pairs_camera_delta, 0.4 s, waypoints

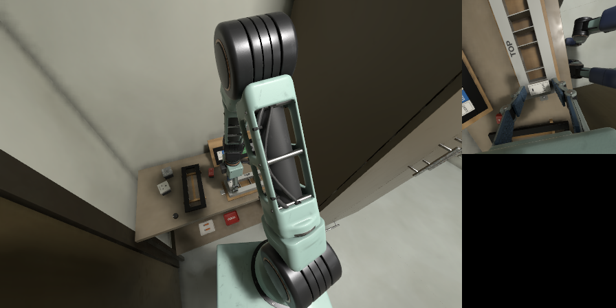R 5 147 763, -1 66 75, 34 71 -62, 66. Base. Camera 725, 0 -66 -75

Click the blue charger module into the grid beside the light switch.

position x=+10 y=-68 z=-53 rotation rx=-0.3 ry=+0.2 rz=-0.8 grip=+3 | base forward=+0 left=+0 turn_left=+0.0
